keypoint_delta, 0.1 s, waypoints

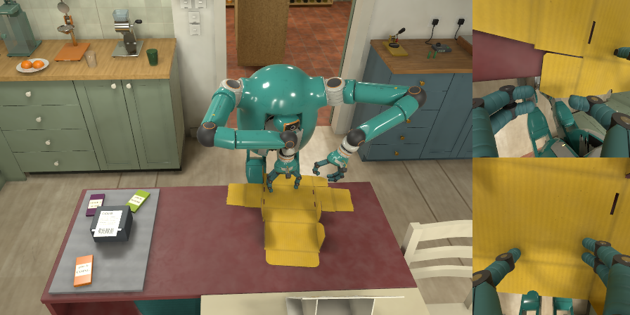R 200 1095 1111, 0 100 -6, -100 0 -10, 90, tips 0 -54 145, 12 53 146, -12 53 145. L 378 1108 1185, -43 90 -1, -90 -43 -4, 44, tips 0 31 130, 12 -30 130, -12 -30 131. Base. Camera 1113, 0 64 76, 100 0 0

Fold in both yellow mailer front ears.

R497510499508498501498501502t500500500i500500500m500498502 L481494497492490499480494498t500500500i500500500m500500500 B500500500
